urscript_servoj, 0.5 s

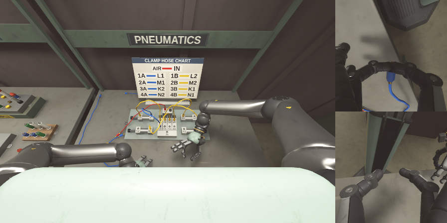R joints 65 34 -110 88 -71 42 48, 249 -119 146, -81 39 -45, 22 90 38, 29, tips 0 -24 144, 23 102 129, 0 23 146, -23 103 129. L joints 30 46 -91 128 -70 -63 131, 186 160 56, 6 -2 -100, -88 47 -6, 0, tips 0 9 128, 23 -79 144, 0 -7 130, -23 -77 145. Torso joints 925. Base. Head 0 57. Camera 123 1 818, 54 0 -84, 0 -100 0
servoj([1.1372, 0.5886, -1.9115, 1.5342, -1.2350, 0.7415, 0.8433]) # right
rq_move(197) # right
set_thumb([0.000, -0.024, 0.144]) # right
set_index([0.023, 0.102, 0.129]) # right
set_middle([0.000, 0.023, 0.146]) # right
set_ring([-0.023, 0.103, 0.129]) # right
servoj([0.5256, 0.8043, -1.5933, 2.2322, -1.2180, -1.0926, 2.2853]) # left
rq_move(255) # left
set_thumb([0.000, 0.009, 0.128]) # left
set_index([0.023, -0.079, 0.144]) # left
set_middle([0.000, -0.007, 0.130]) # left
set_ring([-0.023, -0.077, 0.145]) # left
set_torso([0.925])
set_base([0.000, 0.000, 0.0000])
set_head([-0.0003, 0.9988])

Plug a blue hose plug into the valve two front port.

servoj([1.1362, 0.5869, -1.9118, 1.5324, -1.2343, 0.7409, 0.8435]) # right
set_thumb([0.000, -0.025, 0.145]) # right
servoj([0.7921, 0.4602, -1.8593, 2.1309, -1.3597, -0.9850, 2.2680]) # left
set_thumb([0.000, -0.007, 0.116]) # left
set_index([0.023, -0.079, 0.145]) # left
set_middle([0.000, 0.020, 0.107]) # left
set_base([0.000, 0.000, 0.0002])
